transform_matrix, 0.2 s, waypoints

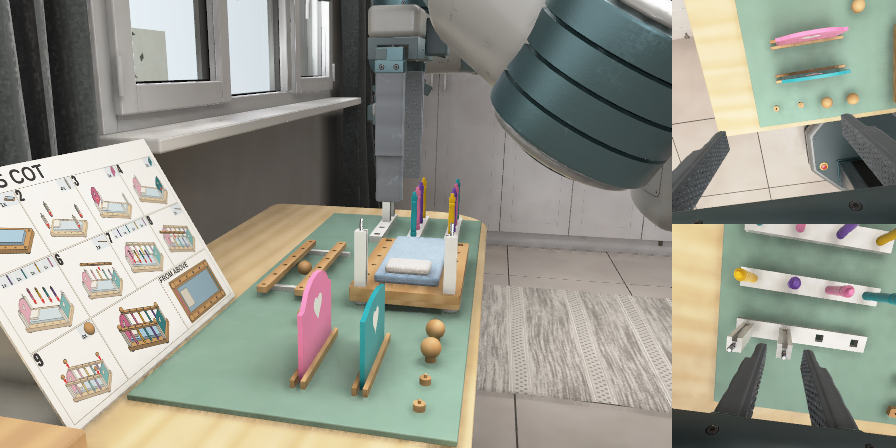R 587 -419 138, 0 0 -100, -1 100 0, 40. L 438 353 264, 0 0 -100, 0 -100 0, 128. Base. Camera 343 985 374, 25 -94 -24, -97 -25 0
right matrix: -1.000 -0.006 -0.002 0.587 -0.006 1.000 0.000 -0.419 0.002 0.000 -1.000 0.138; gripper: 0.040
left matrix: 1.000 0.000 -0.002 0.438 0.000 -1.000 -0.001 0.353 -0.002 0.001 -1.000 0.264; gripper: 0.128
base: 0.000 0.000 0.000

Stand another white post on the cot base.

right matrix: -1.000 -0.006 -0.001 0.587 -0.006 1.000 0.000 -0.419 0.001 0.000 -1.000 0.093
left matrix: 1.000 0.000 -0.001 0.438 0.000 -1.000 -0.001 0.353 -0.001 0.001 -1.000 0.264
